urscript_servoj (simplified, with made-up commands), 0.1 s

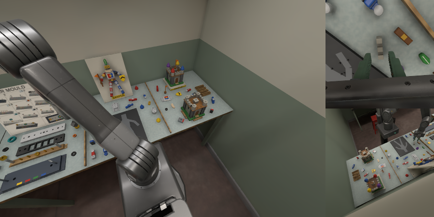R joints -37 46 101 0 33 79, 445 208 70, 0 0 -100, 67 74 0, 33. Torso joints 487. Base. Camera -98 -29 744, 58 -25 -77, -39 -92 0
servoj([-0.6448, 0.8035, 1.7570, -0.0027, 0.5793, 1.3817])
rq_move(178)
set_torso([0.487])
set_base([0.000, 0.000, 0.0000])

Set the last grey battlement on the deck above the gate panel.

servoj([-0.6441, 0.8380, 1.7559, -0.0029, 0.5460, 1.3812])
